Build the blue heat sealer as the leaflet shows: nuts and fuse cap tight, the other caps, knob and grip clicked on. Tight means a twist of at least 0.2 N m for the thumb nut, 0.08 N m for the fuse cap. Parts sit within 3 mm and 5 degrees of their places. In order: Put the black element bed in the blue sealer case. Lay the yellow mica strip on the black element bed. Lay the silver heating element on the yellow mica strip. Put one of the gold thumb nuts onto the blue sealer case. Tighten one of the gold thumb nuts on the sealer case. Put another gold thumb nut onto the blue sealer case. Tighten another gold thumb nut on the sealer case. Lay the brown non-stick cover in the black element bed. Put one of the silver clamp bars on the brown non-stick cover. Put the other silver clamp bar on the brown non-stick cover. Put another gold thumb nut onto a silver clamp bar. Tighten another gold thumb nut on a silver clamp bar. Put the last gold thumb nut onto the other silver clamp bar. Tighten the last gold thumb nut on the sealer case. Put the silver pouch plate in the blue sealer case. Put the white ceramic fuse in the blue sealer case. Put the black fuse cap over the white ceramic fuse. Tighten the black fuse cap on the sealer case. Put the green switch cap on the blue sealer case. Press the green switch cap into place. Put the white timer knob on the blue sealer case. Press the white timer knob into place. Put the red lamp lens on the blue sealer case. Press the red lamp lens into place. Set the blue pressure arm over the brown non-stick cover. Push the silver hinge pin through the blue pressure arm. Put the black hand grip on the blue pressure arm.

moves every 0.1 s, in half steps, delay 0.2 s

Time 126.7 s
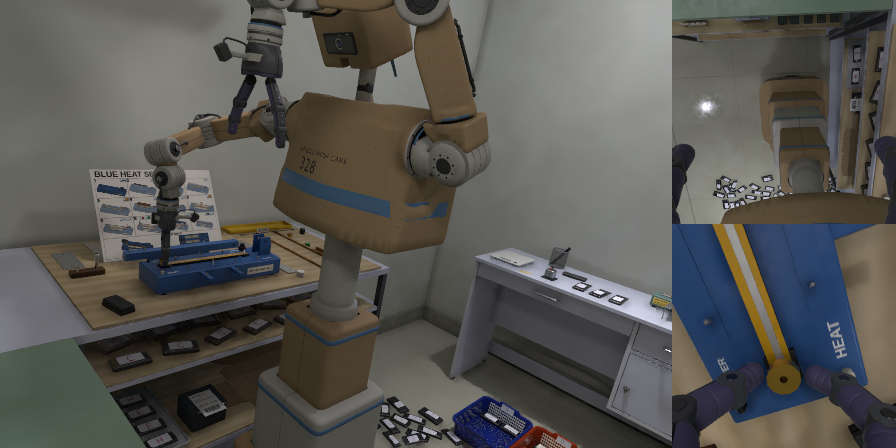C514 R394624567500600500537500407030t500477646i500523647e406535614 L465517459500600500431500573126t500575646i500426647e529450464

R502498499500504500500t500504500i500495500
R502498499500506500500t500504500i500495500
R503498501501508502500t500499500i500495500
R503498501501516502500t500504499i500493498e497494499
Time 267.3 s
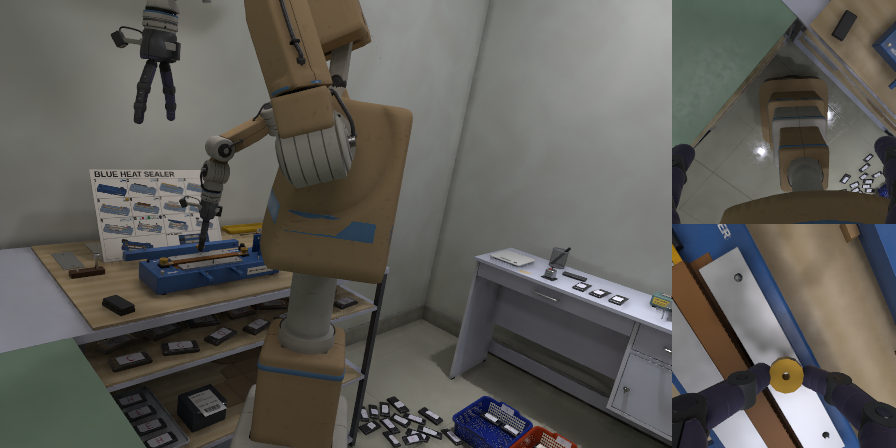C514 R412621597486599495478501598018t500484646i500518646e462517620 L416517475500600500504500600126t500575646i500426647e465451433

R506502499492500521500
R506502499494502520500
R504504498495502513500
R502508499498500505500
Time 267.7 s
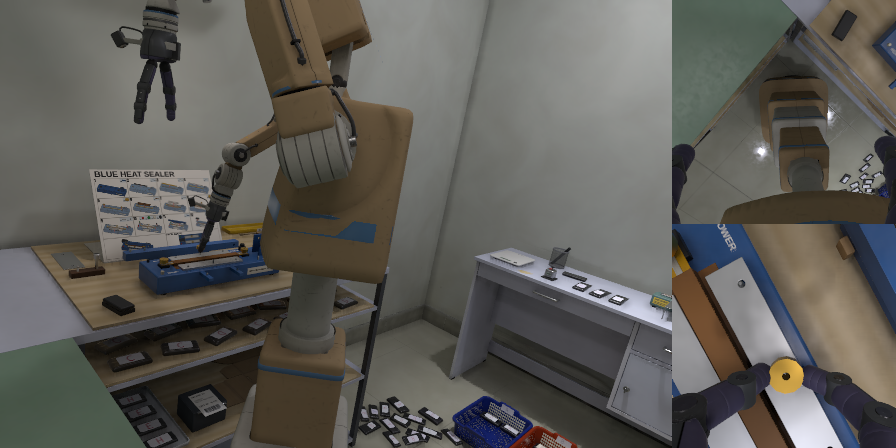C514 R412622597471595490478504597018t500484646i500518646e471520624 L416517475500600500504500600126t500575646i500426647e465451433

R502510499
R501508497
hold
hold
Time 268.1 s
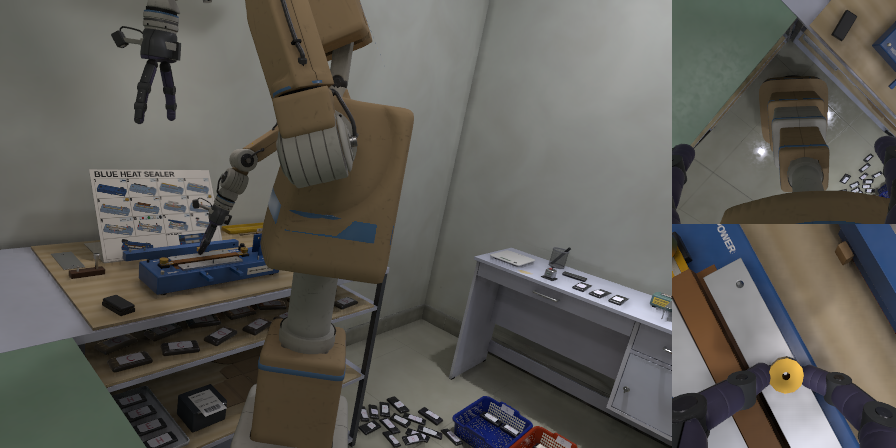C514 R412624597468594489478504597018t500484646i500518646e472521624 L416517475500600500504500600126t500575646i500426647e464451433

Rt500510496i500486495
Rt500503499i500495499
Rt500499500i500501500
Rt500497500i500503500
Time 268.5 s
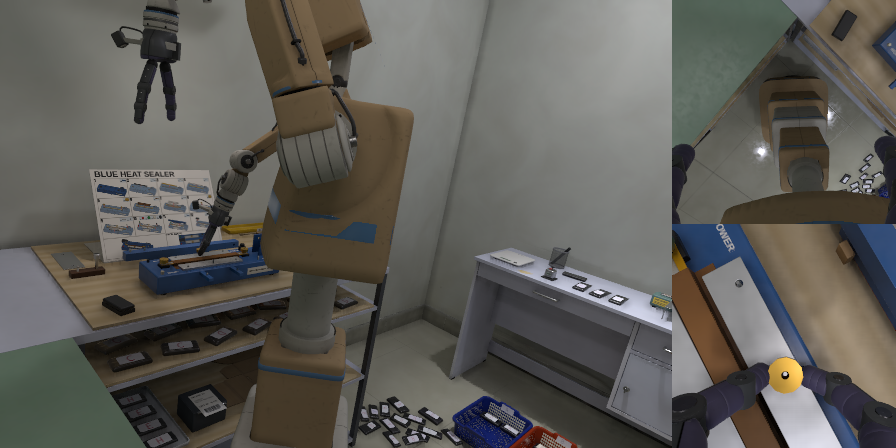C514 R412625597467594489478504597021t500482646i500519646e472521624 L416517475500600500504500600126t500575646i500426647e465451434

Rt500495500i500505500
Rt500493500i500506500
Rt500493500i500503500
Rt500494500
Rt500498500
hold
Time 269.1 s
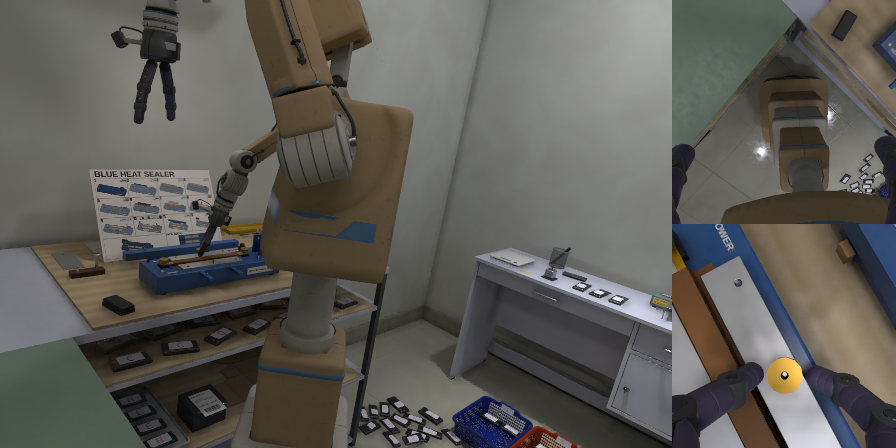C514 R412625597467594489478504597032t500475646i500524646e472521624 L416517475500600500504500600126t500575646i500426647e465451433

hold
R501494497502500495500
R500490496503500488500
R498490496506500480500i500500501
R497490497510500474500t500500501
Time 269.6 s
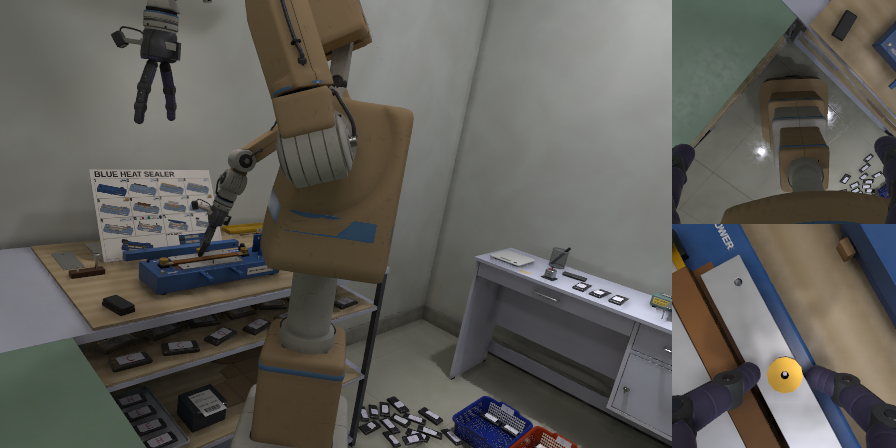C514 R412624597471595489478504597033t500475646i500524646e470520623 L416517475500600500504500600126t500575646i500426647e465451433

R497492497513500470500t500501500
R494492496513500470500
R497494497510500474500
R499498498507498482500
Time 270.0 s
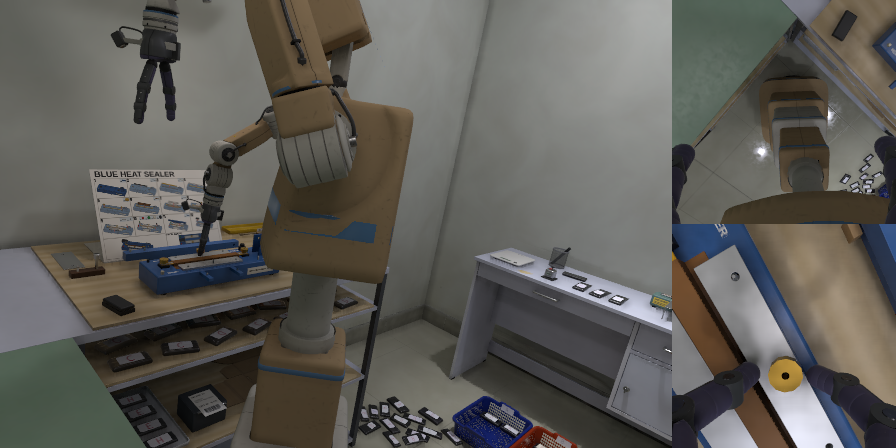C514 R412623597491600497478501598033t500475646i500524647e457518616 L416517475500600500504500600126t500575646i500426647e465451433

R501498497504498489500
hold
R504496498
hold
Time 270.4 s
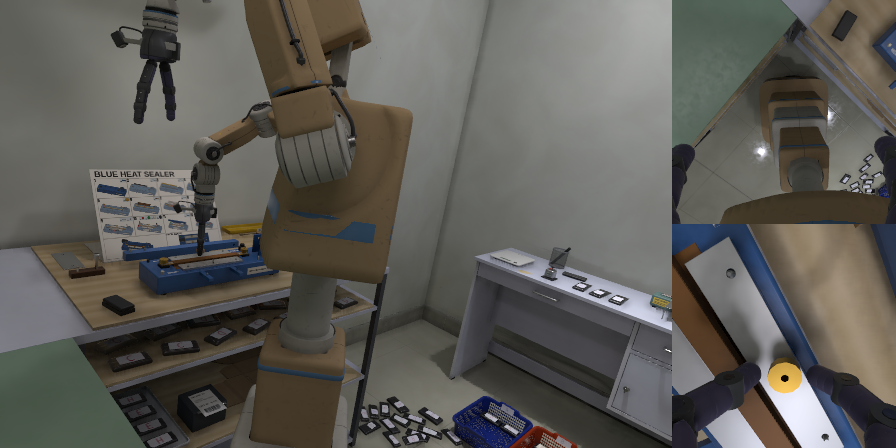C514 R411623597500600500477500597033t500475646i500524647e451518611 L416517475500600500504500600126t500575646i500426647e465451433

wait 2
R501498497t500505500i500494499
R501500497500502500500
R501500497500504500500i500494500
R503500497501504502500t500505500i500495500
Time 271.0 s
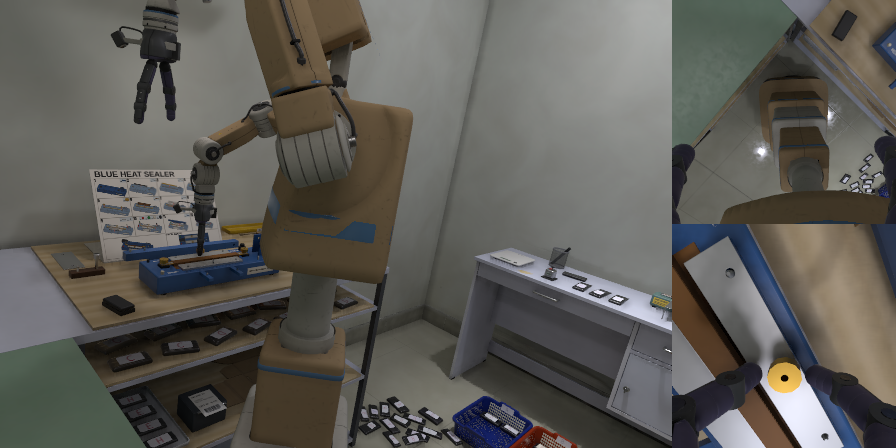C514 R411624597501600500478500598025t500479646i500521646e451519611 L416517475500600500504500600126t500575646i500426647e465451433

R503498497501508502500t500505500i500501500
R504496498500520500500i500501500
R502496499500558500500t500503499i500492498
R502498499500596500500t500510496i500480493e500512500
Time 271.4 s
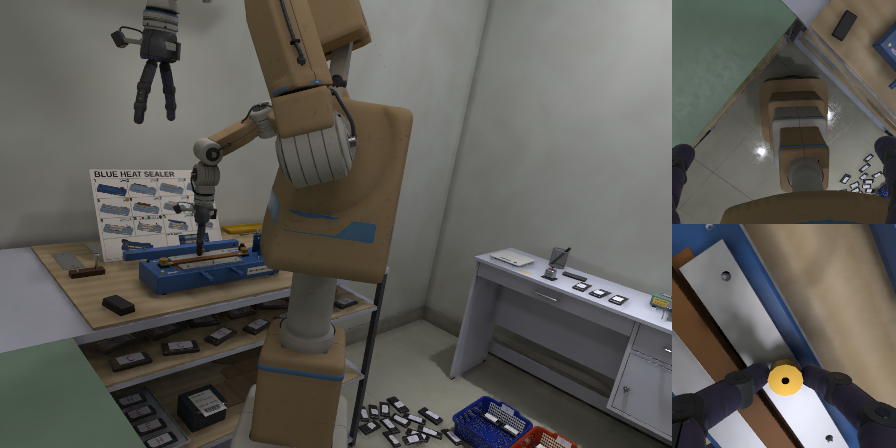C514 R411624597500600500486500599022t500482646i500520647e451519611 L416517475500600500504500600126t500575646i500426647e465451433

R502498499500614500500t500517492i500470487
R502496499500620500500t500518491i500471486
R504496498500620500500t500519491i500471486
R503496497502620499500
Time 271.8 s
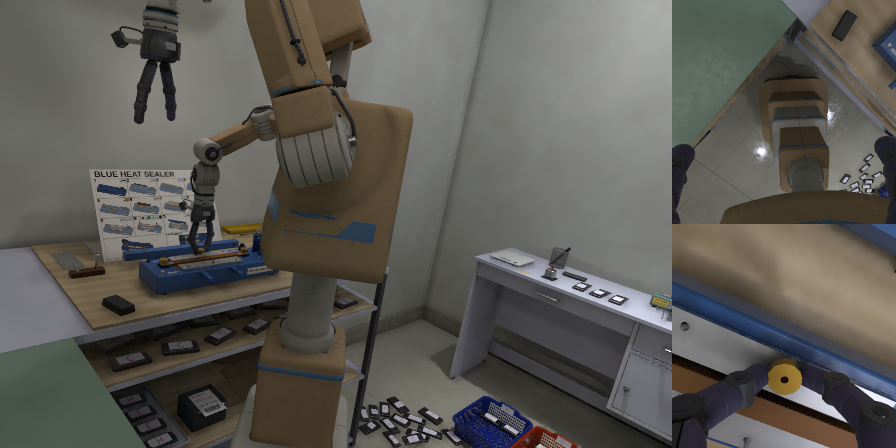C514 R411624597500600500560500580018t500483646i500517646e452522612 L416517475500600500504500600126t500575646i500426647e465451433

R503496497502620499500
R503496497501622502500e503508501
R503496497501620502500
R503496497500622500500
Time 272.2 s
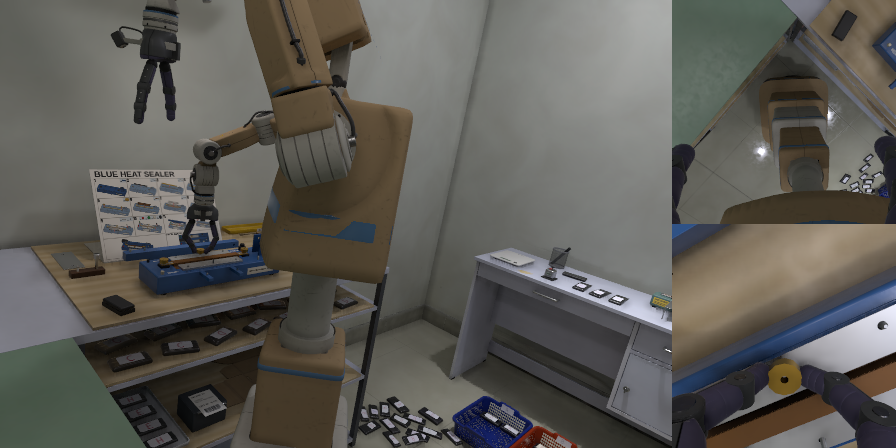C514 R411624597500600500600500505017t500483646i500517646e454525613 L416517475500600500504500600126t500575646i500426647e465451433

R503496497500620500500
R503496497500622500500
R505496496500618500500
R503496497500620500500
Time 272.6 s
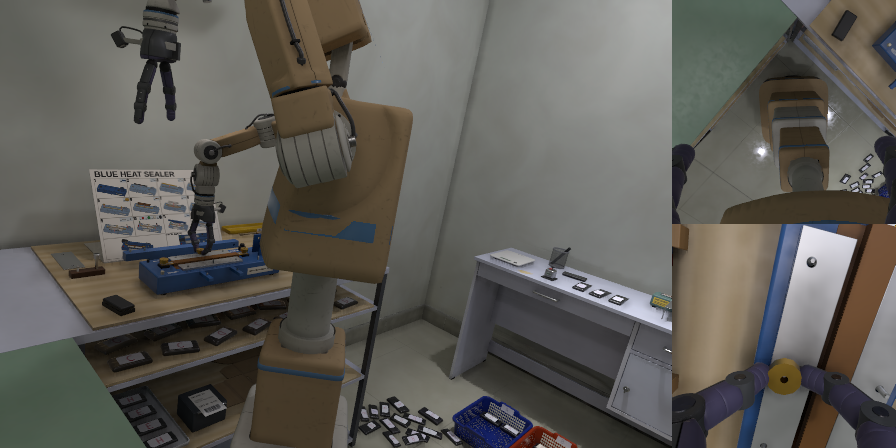C514 R411624597500600500567500426017t500483646i500517646e455528614 L416517475500600500504500600126t500575646i500426647e465451433

R503496497500620500500
R503496497500620500500
R502496495500622500500e498508496
R502496495500620500500
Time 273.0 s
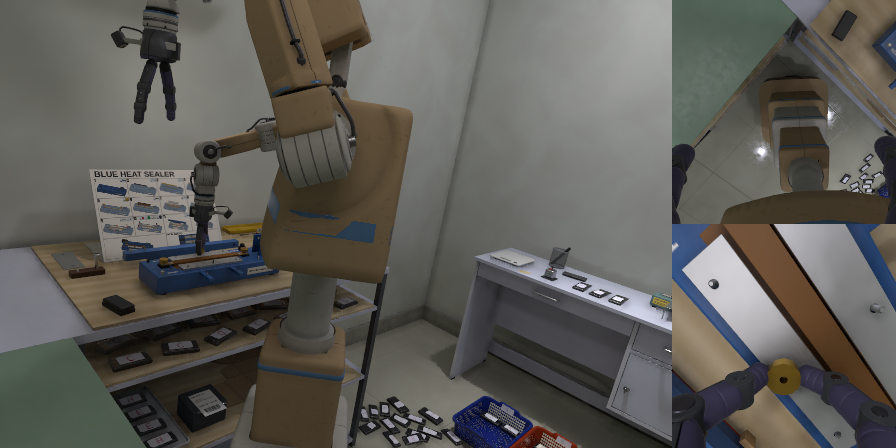C514 R412624597500600500484500401017t500483646i500516646e456531614 L416517475500600500504500600126t500575646i500426647e465451433

R502496495500622500500
R502496495500620500500
R501496497500618500500
R501496497500620500500
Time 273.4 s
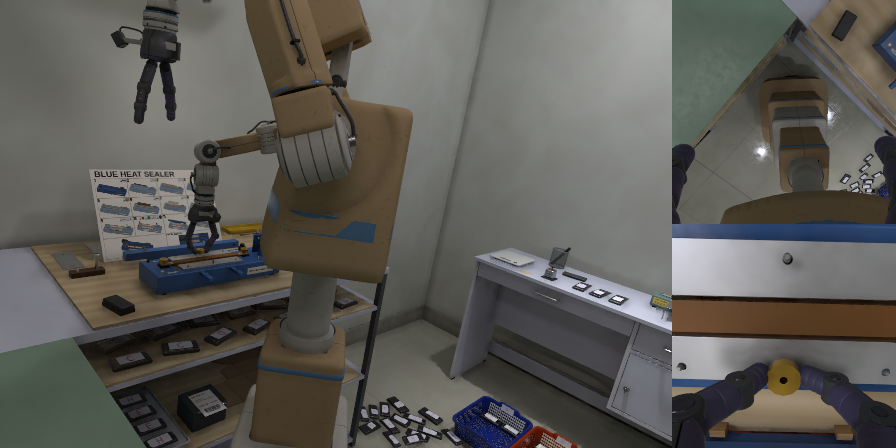C514 R411624597500600500413500450017t500483646i500516646e457533614 L416517475500600500504500600126t500575646i500426647e465451433

R502496495500622500500e497498497
R500496496501620502500
R501496497501618502500
R501496497500612500500
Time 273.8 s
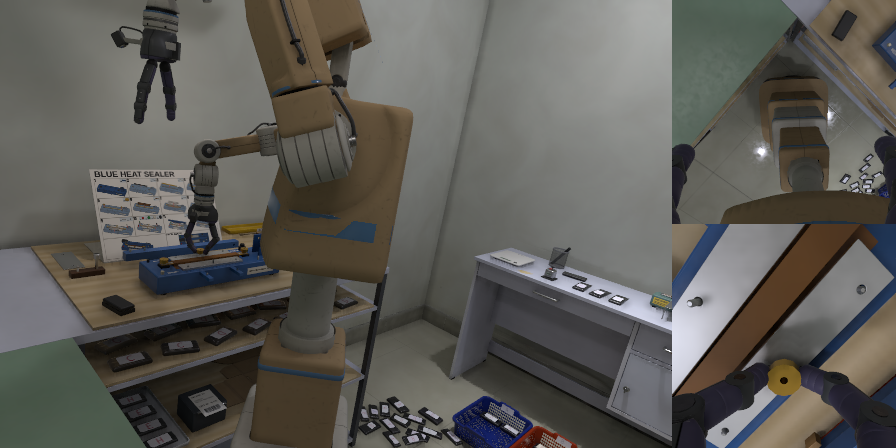C514 R411625597500600500406500535017t500483646i500516646e457534613 L416517475500600500504500600126t500575646i500426647e465451433

R501496497500570500500
hold
hold
R503496497500500500500
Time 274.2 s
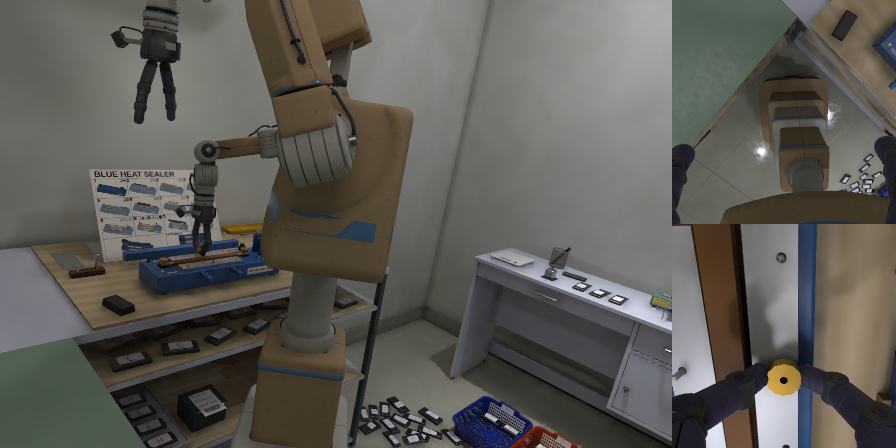C514 R411625597500600500438500578017t500483646i500516646e457536613 L416517475500600500504500600126t500575646i500426647e464451433

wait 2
R500494496500496500500t500515494i500478491
R500492496500486500500t500505498i500492497
R500492496500448500500t500499500i500501500
R500492496500408500500t500497500i500503500e494482501
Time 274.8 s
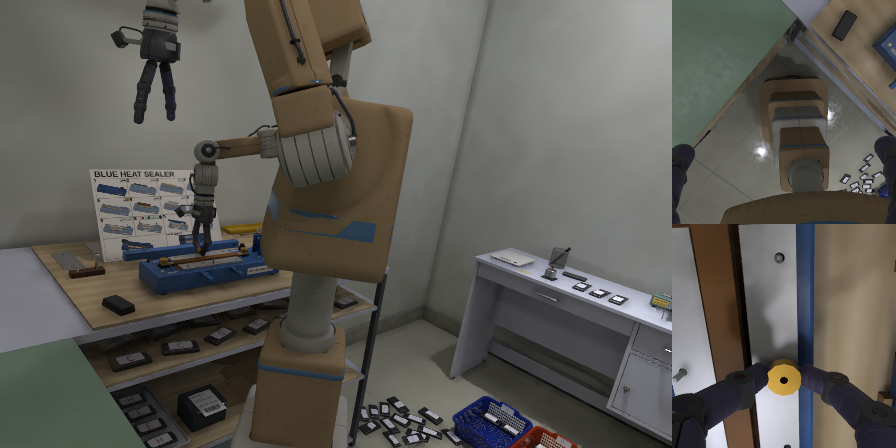C514 R411624597501600500436500577018t500483646i500517646e457536613 L416517475500600500504500600126t500575646i500426647e465451433

R503492497500388500500t500495500i500505500
R504494498500386500500t500495500i500506500
R504496498500384500500t500496500i500504500
R504498500500384500500t500499500
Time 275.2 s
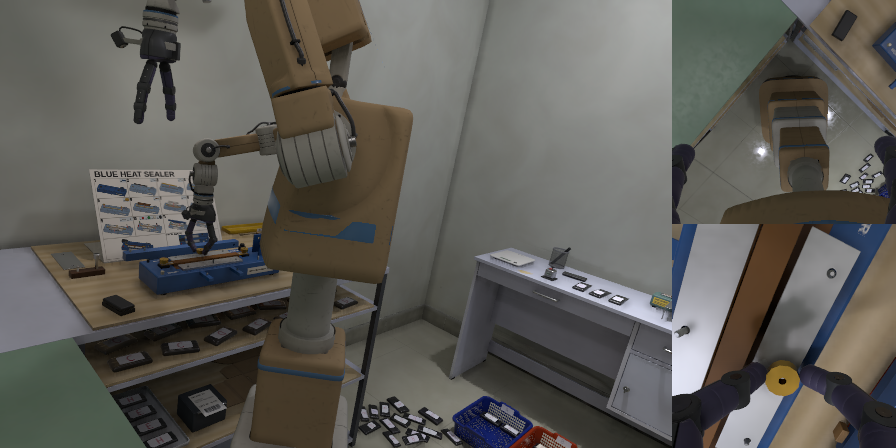C514 R411624596500600500402500522026t500478646i500521647e456533613 L416517475500600500504500600126t500575646i500426647e465451433

R504496498500382500500
R504496498500384500500
R504496498500384500500e493484499
R504496498500386500500
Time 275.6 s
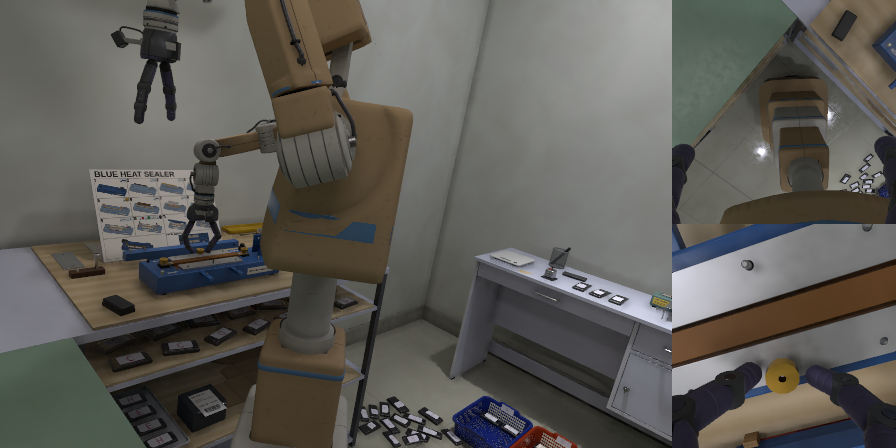C514 R411624596500600500420500440031t500476646i500524647e456531614 L416517475500600500504500600126t500575646i500426647e465451433

R503496497500384500500
R502496499500384500500
R502496499500384500500
R502496499500384500500
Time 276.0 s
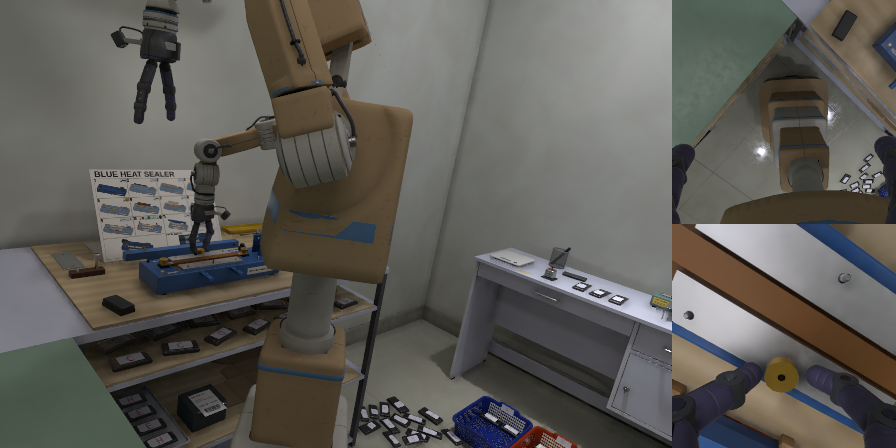C514 R411624597500600500491500400031t500476646i500524647e455528614 L416517475500600500504500600126t500575646i500426647e465451433

R504498498500386500500e489484494
R503496497500382500500
R501496497500382500500
R502496499500386500500
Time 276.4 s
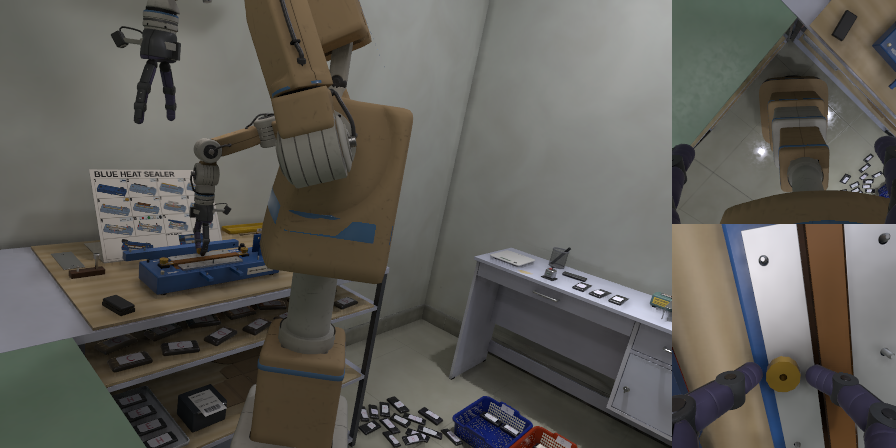C514 R412624597500600500570499428031t500476646i500524647e454525613 L416517475500600500504500600126t500575646i500426647e465451433

R502496499501386502500
R503496497501386502500
R503496497500386500500
R501496497500384500500e485486491
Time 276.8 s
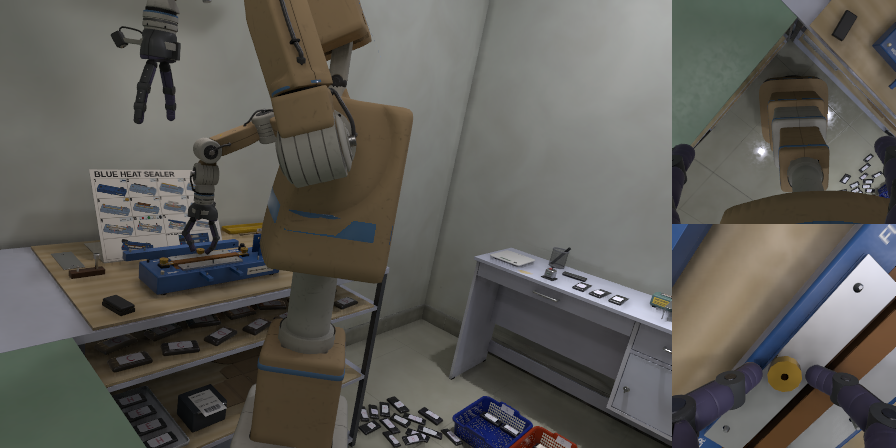C514 R411624597500600500600500505031t500476646i500524647e453523613 L416517475500600500504500600126t500575646i500426647e465451433

R502496499500384500500
R502496499500386500500
R501496497500384500500
R501496497500392500500
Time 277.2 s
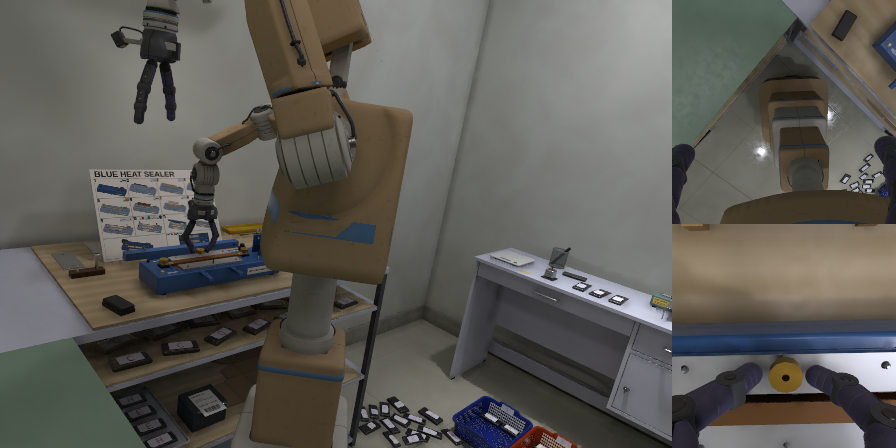C514 R411624597500600500562500579031t500476646i500524647e451519612 L416517475500600500504500600126t500575646i500426647e465451434

R503496497500430500500
R503496497500474500500
hold
hold
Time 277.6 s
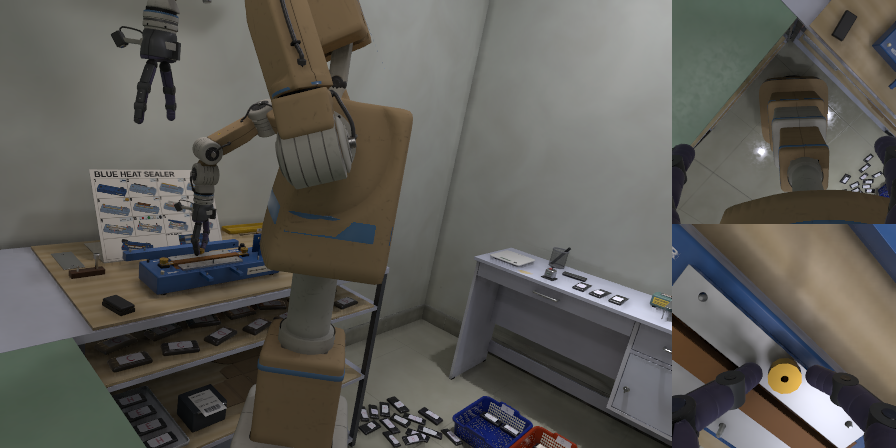C514 R411624597501600500504500600031t500476646i500524647e450518611 L416517475500600500504500600126t500575646i500426647e465451434

R504498498t500505500i500495500
R504500500500502500500
R504500500500504500500t500505500i500495500
R504498498500506500500t500505500i500495500
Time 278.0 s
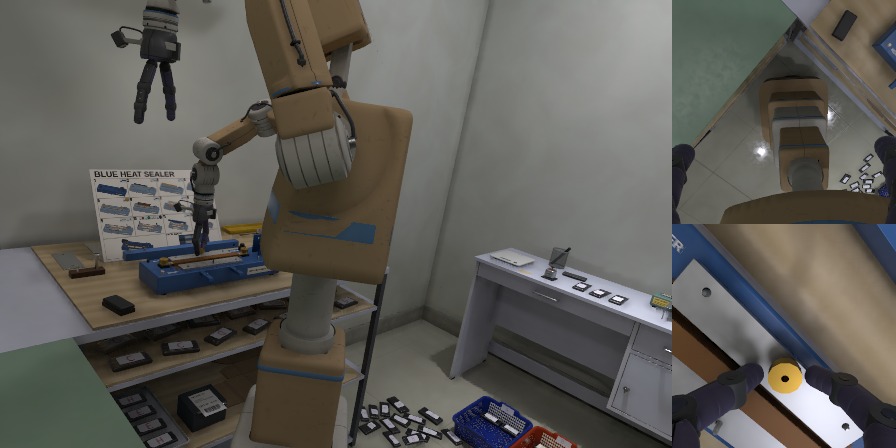C514 R411624597501600500504500600025t500480646i500521647e450518611 L416517475500600500504500600126t500575646i500426647e465451434

R504498498501510502500t500499500i500495500
R504498498501520502500t500503499i500494498
R502498499500554500500t500511495i500484493
R502498499500592500500t500519492i500475488
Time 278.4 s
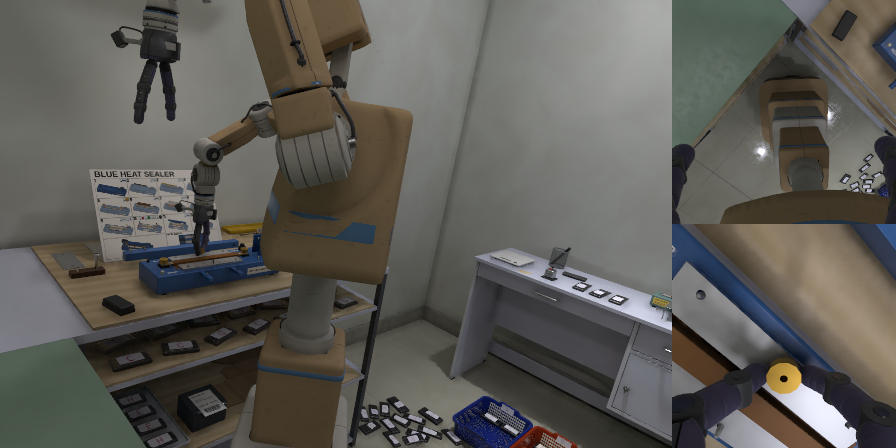C514 R412624597500600500513500599021t500480646i500518647e451518611 L416517475500600500504500600126t500575646i500426647e465451434

R504496498500610500500t500520491i500473486
R504496498500612500500i500474487
R504496498500612500500
R504496498502616499500
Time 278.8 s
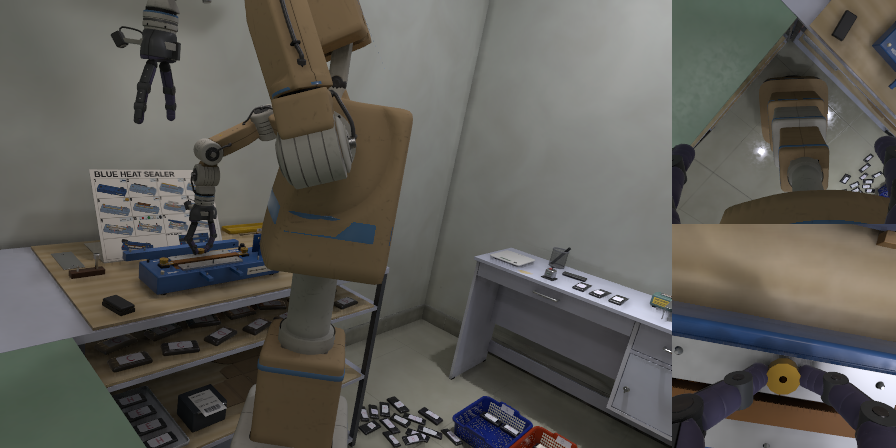C514 R412625597500600500576500565018t500482645i500516646e452522613 L416517475500600500504500600126t500575646i500426647e465451434

R504496498502614499500
R504496498500616500500
R504496498501614502500
R504496498502614499500
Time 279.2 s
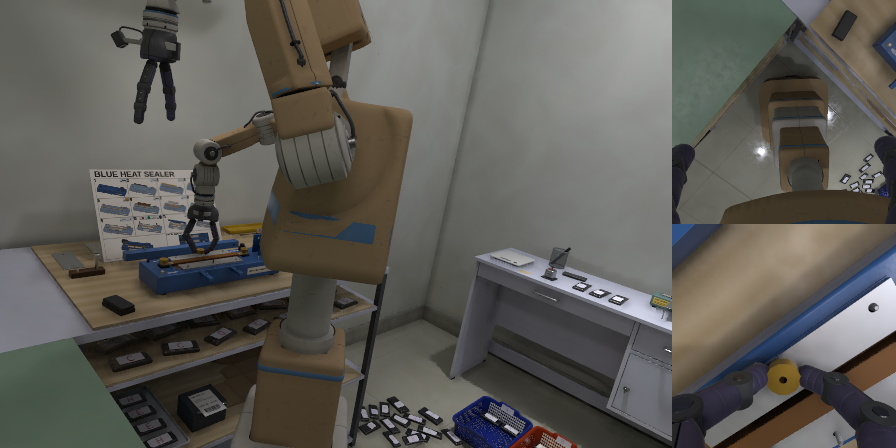C514 R412625597500600500599500486017t500482645i500516646e454525613 L416517475500600500504500600126t500575646i500426647e465451434

R504496498500612500500
R504496498500614500500
R504496498500616500500e498510496
R504496498500614500500
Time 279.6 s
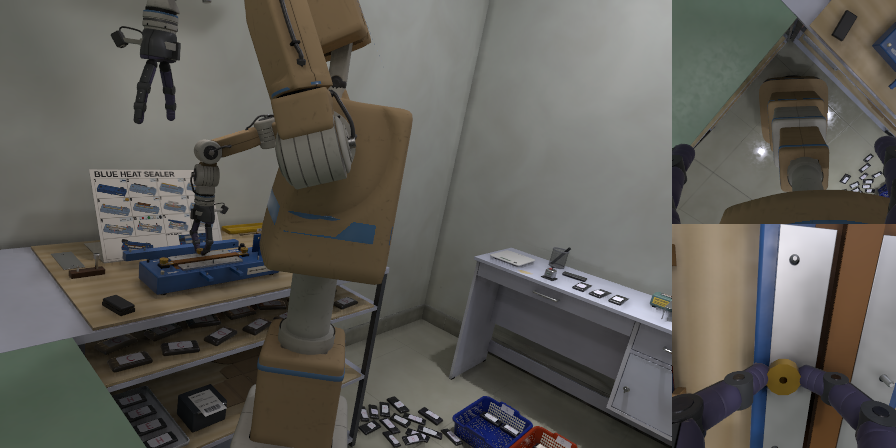C514 R412625597500600500555500417017t500482645i500516646e455528614 L416517475500600500504500600126t500575646i500426647e465451434

R504496498500612500500
R504496498500614500500
R504496498500614500500
R503496497500614500500
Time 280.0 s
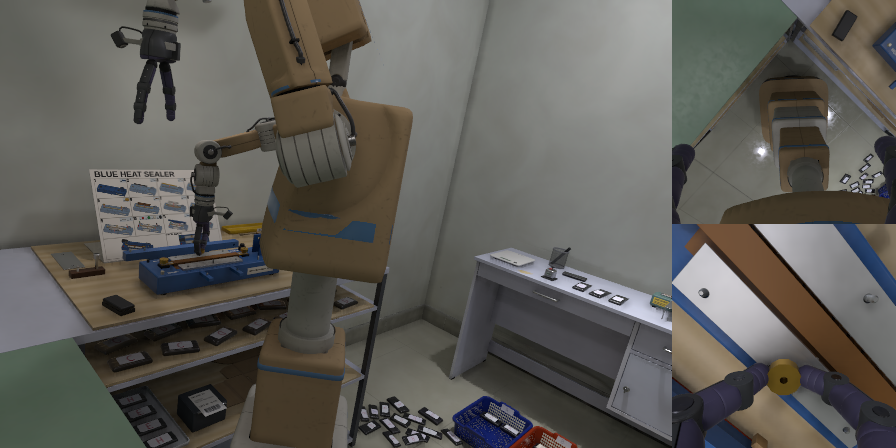C514 R412625597500600500475500403017t500483645i500516646e456531614 L416517475500600500504500600126t500575646i500426647e465451433

R503496497500614500500e497504497
R503496497500614500500
R503496497500614500500
R503496497500612500500
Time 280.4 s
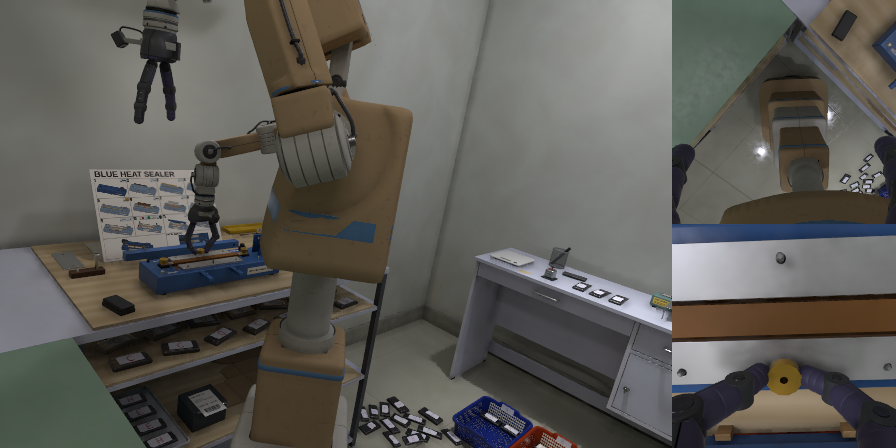C514 R411625597500600500411500455017t500483645i500517646e457532614 L416517475500600500504500600126t500575646i500426647e465451433

R503496497500614500500e496504495
R504496498500614500500
R504496498500614500500
R504496498500604500500
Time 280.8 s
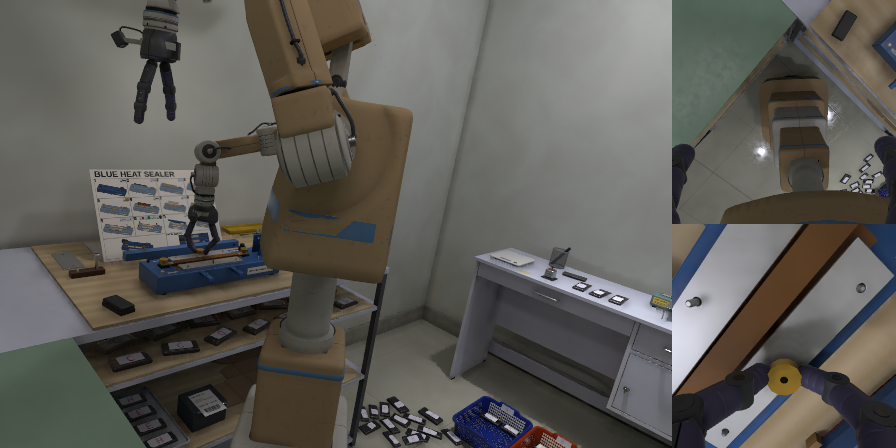C514 R411625597500600500407500536017t500483645i500517646e457534614 L416517475500600500504500600126t500575646i500426647e465451433

R501496497500568500500
R503496497500526500500
hold
hold
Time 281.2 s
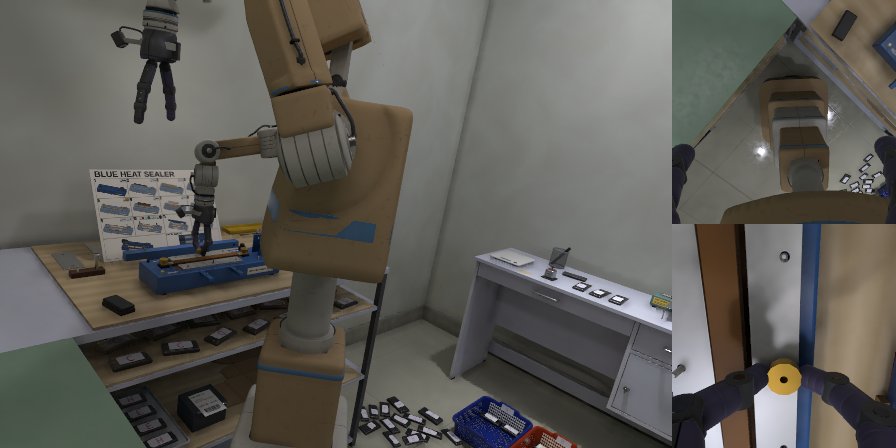C514 R411625597500600500436500577017t500483645i500517646e458536613 L416517475500600500504500600126t500575646i500426647e465451433

R503494497500498500500t500514494i500479491
R504492498500488500500t500505499i500493498
R503492497500448500500t500499500i500501500e493488499
R503492497500408500500t500497500i500503500e491484500
R503492497500388500500t500496500i500503500e493486499
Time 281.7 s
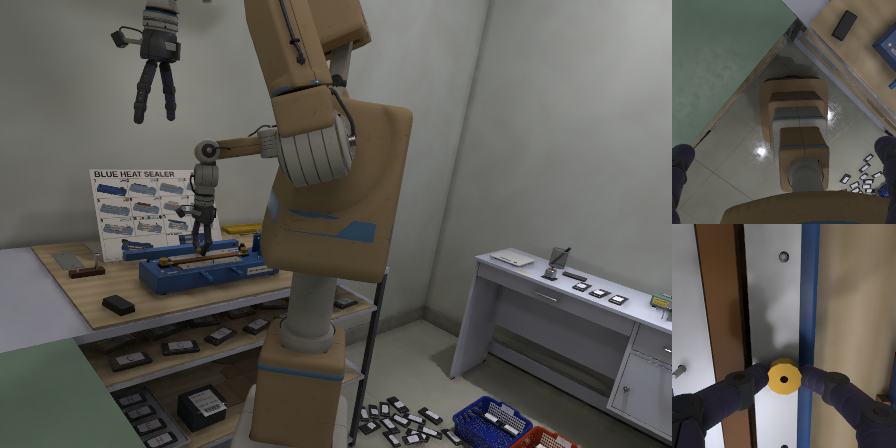C514 R412625597500600500430500571019t500482646i500518646e457535614 L416517475500600500504500600126t500575646i500426647e465451433

R504494498500386500500t500497500e493488499
R502496499500382500500
R502498499500384500500i500501500
R503496497500386500500t500499500i500502500
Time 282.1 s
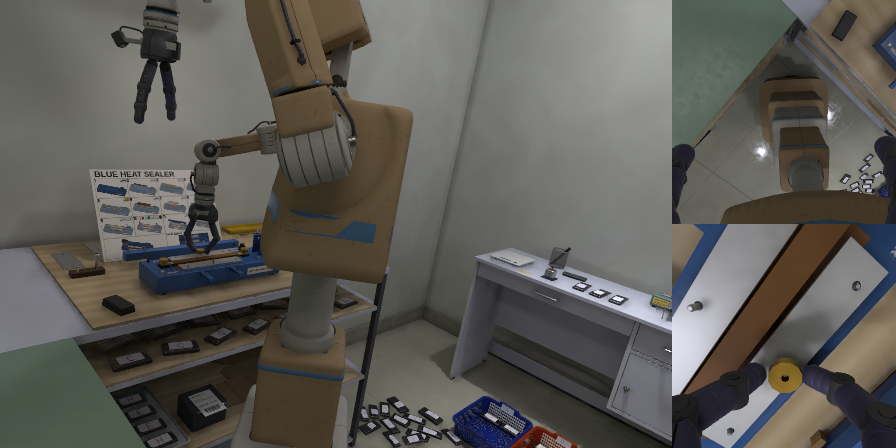C514 R412624597500600500400500498026t500478646i500521647e456532614 L416517475500600500504500600126t500575646i500426647e465451433

R504496498500384500500
R504496498500386500500t500498500
R504496498500386500500i500501500
R504496498500382500500e492484497
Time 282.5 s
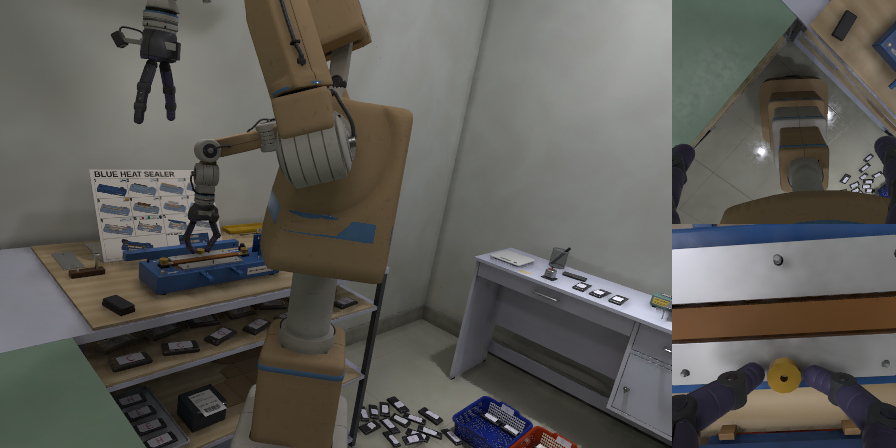C514 R412624597500600500435500424029t500477646i500523647e456530614 L416517475500600500504500600126t500575646i500426647e465451434

R502496499500384500500
R501496497500386500500
R503498497500386500500
R504496498500384500500
